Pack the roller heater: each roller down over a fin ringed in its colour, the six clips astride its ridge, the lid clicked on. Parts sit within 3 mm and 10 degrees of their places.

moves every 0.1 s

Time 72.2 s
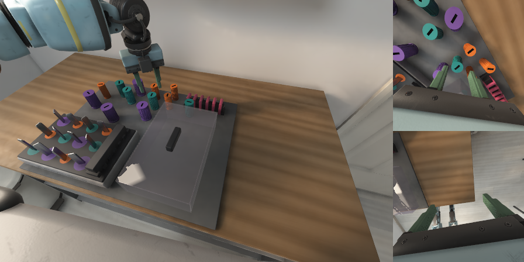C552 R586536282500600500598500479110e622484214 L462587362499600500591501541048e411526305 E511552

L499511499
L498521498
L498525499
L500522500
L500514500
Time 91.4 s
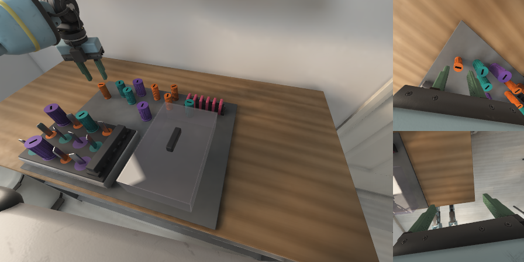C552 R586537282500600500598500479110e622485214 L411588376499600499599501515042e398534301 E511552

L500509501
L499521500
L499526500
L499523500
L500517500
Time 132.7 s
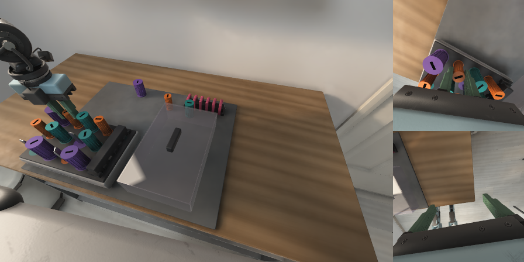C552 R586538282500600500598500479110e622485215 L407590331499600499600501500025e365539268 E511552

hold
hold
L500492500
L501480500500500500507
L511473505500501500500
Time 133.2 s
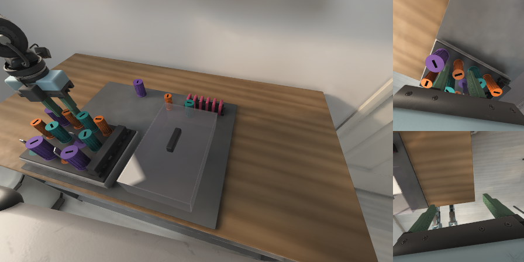C552 R586538282500600500598500479110e622485215 L407586331499600499600501500042e365538268 E511552

L525474511500503500500
L540482517500506500500
L549495521499507500500
L554504523499507500500e534494540
L555507523500507500500
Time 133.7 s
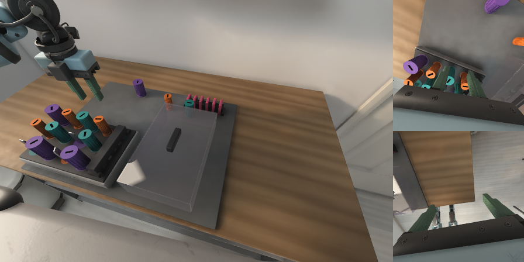C552 R586538282500600500598500479110e622485215 L425579339499600499600501491042e378535285 E511552

L554505523501508500500
L555505524501508500500
L555506524500507500500
L555506523500507499500
L553506523501507499500
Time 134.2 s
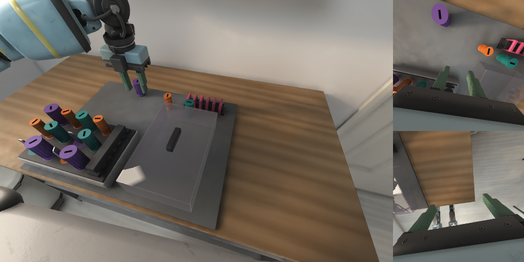C552 R586537282500600500598500479110e622484214 L458581353499600498597501476042e402534302 E511552

L550507522501507500500
L540511518501506500500
L525516511501505500500
L511514505
hold
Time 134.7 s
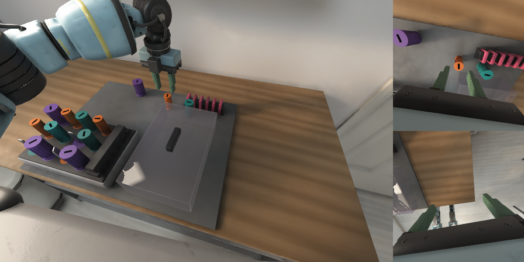C552 R586537282500600500598500479110e622484214 L475587360499600499594501467042e420537309 E511552

L500501501
hold
hold
L499508500
L499520501
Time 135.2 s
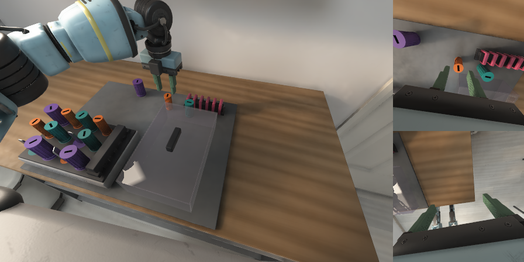C552 R586537282500600500598500479110e622484214 L475590361499600500594501467042e420537309 E511552

L500526501499500500500
L501524501
L500517500
L500509500500500499460
L500504500500500500460
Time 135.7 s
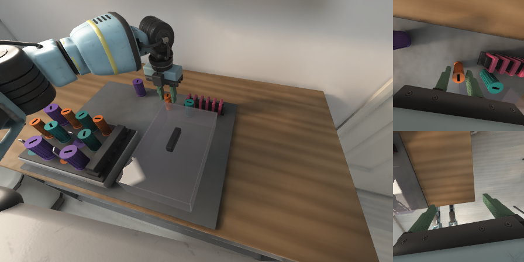C552 R586537282500600500598500479110e622484214 L475600361499600499594500467028e420542309 E511552

L500501500500500500465
hold
hold
L500492500
L500478500e499486499
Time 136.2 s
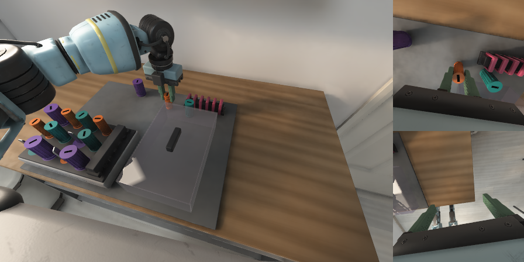C552 R586537282500600500598500479110e622485214 L475597361499600499594500467025e420542309 E511552

L500462500
L500449500
L493448494500499500500
L484454485500498500500
L472469474500496500500
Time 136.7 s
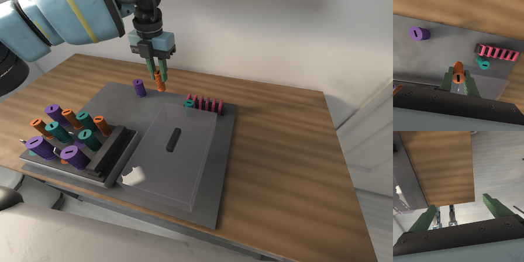C552 R586538282500600500598500479110e622485215 L471574357500600499595500469025e416531307 E511552

L463483465500495500500
L457493460499494501500
L456495459499494500500
L457495459499494500500e451500470
L457496459499494500500e454500467
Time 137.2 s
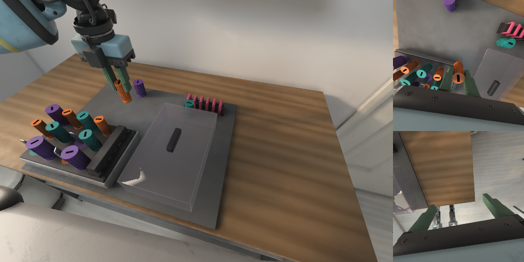C552 R586538282500600500598500479110e622485215 L449569336499600500598501479025e390531295 E511552

L457497458499494500500e457502464
L456499458499494500500e459506461
L456499459499494500500e461507457
L456500459499494501500e464507454
L458503460499494501500
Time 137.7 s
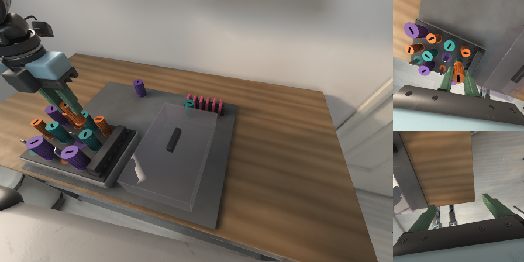C552 R586538282500600500598500479110e622485215 L426568314499600500600501490025e368533273 E511552

L460505462499495500500
L466507468499496500500
L475509476499496500500
L486507487
L495503495
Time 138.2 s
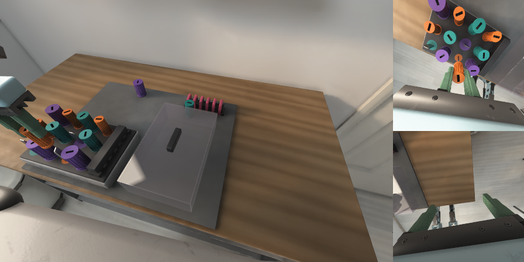C552 R586538282500600500598500479110e622485215 L412572301499600499600501497025e358537252 E511552

hold
hold
L500501501
L501507501500499500500
L501514501
L500517501501499500500
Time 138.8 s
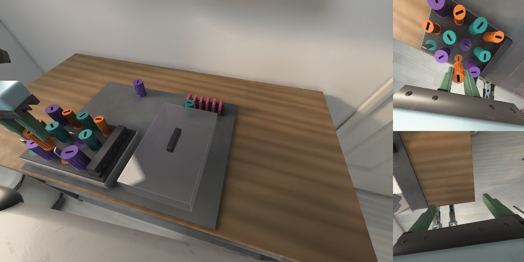C552 R586538282500600500598500479110e622485215 L412574301499600499600501497025e358538252 E511552

L500516501
L500518500
L500521500
L500523500
L500522500
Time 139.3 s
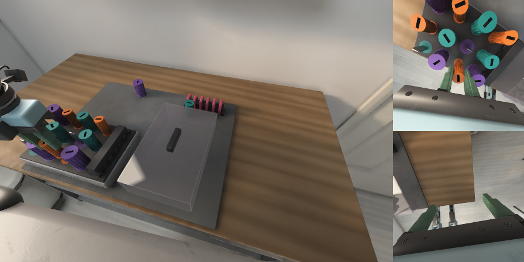C552 R586538282500600500598500479110e622485215 L412585302499600500600501498025e357539250 E511552

L500516500
L500510500
hold
hold
L500501500500500500511
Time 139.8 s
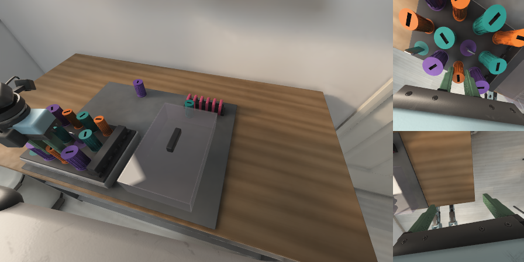C552 R586538282500600500598500479110e622485215 L412590302499600500600501498025e357540249 E511552

hold
hold
hold
L500497500
L500484501
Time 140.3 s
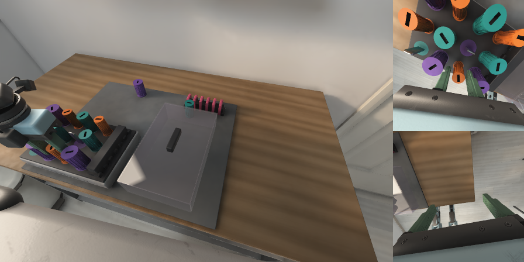C552 R586538282500600500598500479110e622485215 L412590301499600500600501498036e357540249 E511552

L502471504500500500519
L509469520
L516477539
Re500500499 L521489554499499500500e523491552
L523499560e528491552
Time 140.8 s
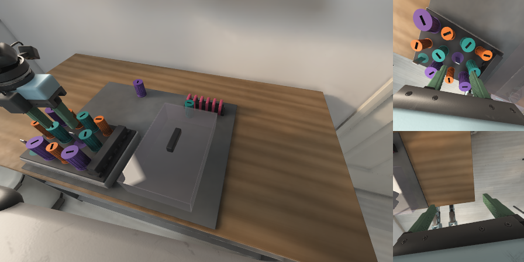C552 R586538282500600500598500479110e622485215 L418578316499600499600500498055e363537265 E511552

L524502561e532493550
L525505560e535495547
L524507561501499500500
L524510561
L524513561
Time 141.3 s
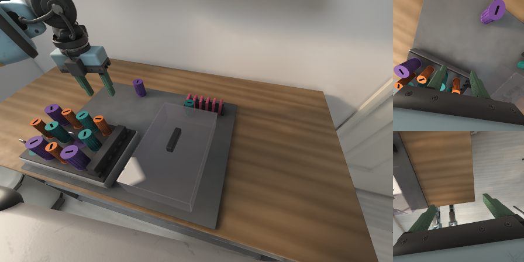C552 R586537282500600500598500479110e622484214 L431580348500600498600500500055e383534290 E511552

L523513560501499500500
L521513553
L518511546
L515510541502500501500
L512508535
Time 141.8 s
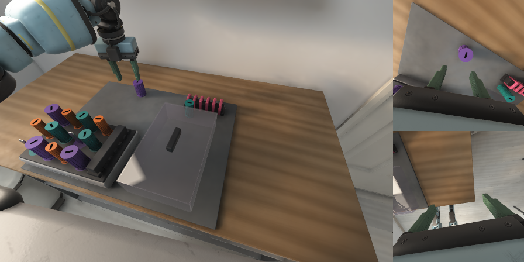C552 R586537282500600500598500479110e622484214 L441586373500600498600500501055e411536306 E511552

L509507525
L504504513
hold
hold
hold
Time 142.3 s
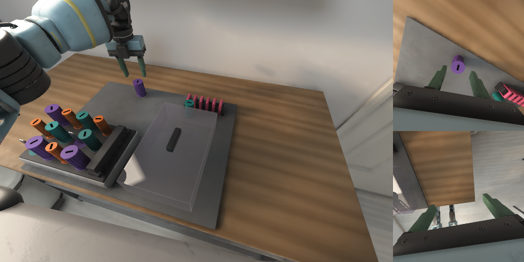C552 R586537282500600500598500479110e622484215 L444588382499600499600501501055e422537309 E511552

L499513499500499500500
L499525499
L499527499
L499521500
L500514500
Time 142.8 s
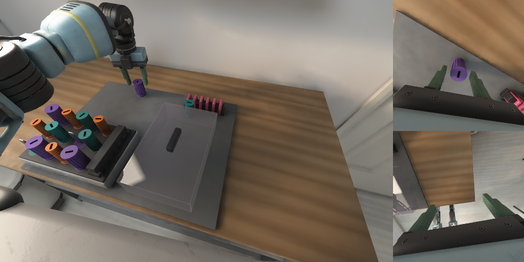C552 R586537282500600500598500479110e622484214 L444598381499600499600501502055e420541309 E511552

L501508500500500500460
L501503500500500500460
L500501500500500500460
L499500500501500500460
L499497500
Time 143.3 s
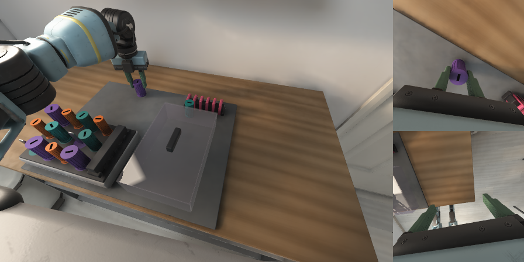C552 R586537282500600500598500479110e622484214 L444600381499600500600501502037e420543309 E511552

L500486500
L500471498500499500500
L496460489500494500500
L491457478499487500500
L486466467499481499500e456483484
